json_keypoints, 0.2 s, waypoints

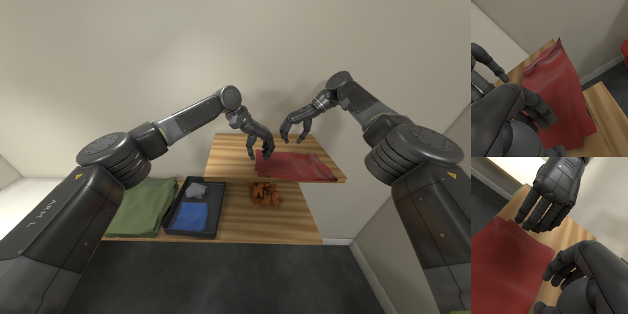R 613 -221 407, 0 5 -100, 9 99 5, 29, tips 15 25 124, 21 69 125, 4 69 125, -12 69 121, -27 72 109. L 537 -84 385, 0 -3 -100, -7 100 -3, 29, tips 15 -25 125, 21 -68 125, 4 -68 126, -13 -69 122, -27 -71 110. Base. Head 0 35. Camera 82 -1 706, 81 0 -58, 0 -100 0
{"right": {"points": [613.1, -227.3, 527.2, 610.9, -245.6, 406.1, 615.3, -197.1, 408.6], "thumb": [15.0, 25.2, 124.0], "index": [20.8, 68.7, 125.2], "middle": [3.9, 69.2, 124.9], "ring": [-12.1, 69.1, 121.4], "little": [-27.4, 71.6, 109.0]}, "left": {"points": [536.9, -80.5, 505.2, 535.4, -60.1, 384.5, 538.9, -108.5, 386.0], "thumb": [15.1, -24.9, 124.7], "index": [21.1, -68.5, 125.1], "middle": [4.2, -68.5, 125.5], "ring": [-12.7, -68.9, 121.8], "little": [-27.4, -70.7, 109.6]}, "base": [0.0, 0.0, 0.000], "head": [0.001, 0.618]}

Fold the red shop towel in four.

{"right": {"points": [613.0, -228.1, 527.1, 610.9, -246.4, 406.1, 615.3, -197.8, 408.5], "thumb": [15.0, 25.6, 124.0], "index": [20.8, 68.3, 125.1], "middle": [3.9, 69.3, 124.9], "ring": [-12.4, 69.9, 121.8], "little": [-27.1, 71.1, 109.2]}, "left": {"points": [533.7, -95.2, 487.4, 532.7, -74.5, 366.7, 534.7, -123.3, 368.2], "thumb": [15.0, -24.6, 124.0], "index": [21.2, -69.4, 125.2], "ring": [-12.7, -68.7, 121.8], "little": [-27.4, -70.8, 109.6]}, "base": [0.0, -0.2, 0.000]}
